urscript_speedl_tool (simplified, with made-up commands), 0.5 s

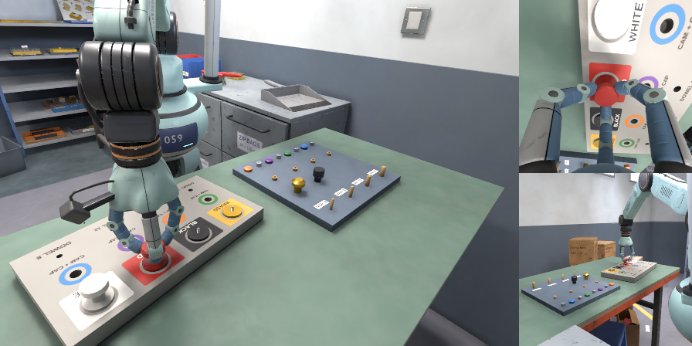R -151 318 339, -1 100 0, -44 0 90, 28, tips 0 -22 145, 19 11 146, -19 12 146. Base. Camera 383, 2 47 88, 100 -4 0

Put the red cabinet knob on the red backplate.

speedl(in_tool([0.000, 0.000, -0.002, 0.00, 0.00, 0.07]), a=5)
rq_move(203)
set_thumb([0.000, -0.071, 0.042])
set_index([0.088, 0.049, 0.076])
set_middle([-0.086, 0.051, 0.076])
set_base([0.000, 0.000, 0.000])
